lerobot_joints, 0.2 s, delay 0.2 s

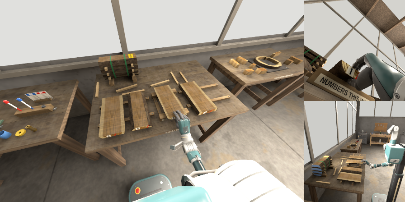R joints -24 13 7 92 7 50 9, 441 -269 74, 99 1 -13, 13 1 99, 21, tips 15 21 125, 22 57 124, 5 56 123, -10 43 56, -22 41 51. Torso joints 732. Base. Head -15 50. Camera 123 -23 650, 62 -17 -77, -26 -97 0
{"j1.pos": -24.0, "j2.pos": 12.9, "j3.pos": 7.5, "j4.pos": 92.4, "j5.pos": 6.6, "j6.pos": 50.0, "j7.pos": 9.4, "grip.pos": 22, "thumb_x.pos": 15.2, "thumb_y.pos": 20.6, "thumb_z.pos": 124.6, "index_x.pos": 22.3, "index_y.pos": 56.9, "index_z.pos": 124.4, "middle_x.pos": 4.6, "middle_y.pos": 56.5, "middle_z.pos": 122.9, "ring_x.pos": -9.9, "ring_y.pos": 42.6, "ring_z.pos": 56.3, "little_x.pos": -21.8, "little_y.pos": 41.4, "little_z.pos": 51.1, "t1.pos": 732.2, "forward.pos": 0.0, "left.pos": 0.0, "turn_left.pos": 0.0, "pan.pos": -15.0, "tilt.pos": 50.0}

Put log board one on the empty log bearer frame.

{"j1.pos": -26.4, "j2.pos": 12.7, "j3.pos": 7.9, "j4.pos": 93.8, "j5.pos": 6.7, "j6.pos": 50.3, "j7.pos": 9.4, "grip.pos": 35, "thumb_x.pos": 15.6, "thumb_y.pos": 12.9, "thumb_z.pos": 124.1, "index_x.pos": 22.9, "index_y.pos": 65.1, "index_z.pos": 124.4, "middle_x.pos": 6.3, "middle_y.pos": 63.8, "middle_z.pos": 123.0, "ring_x.pos": -9.9, "ring_y.pos": 41.6, "ring_z.pos": 57.3, "little_x.pos": -21.1, "little_y.pos": 40.6, "little_z.pos": 51.8, "t1.pos": 731.9, "forward.pos": 0.0, "left.pos": -0.2, "turn_left.pos": 0.0, "pan.pos": -15.0, "tilt.pos": 50.0}
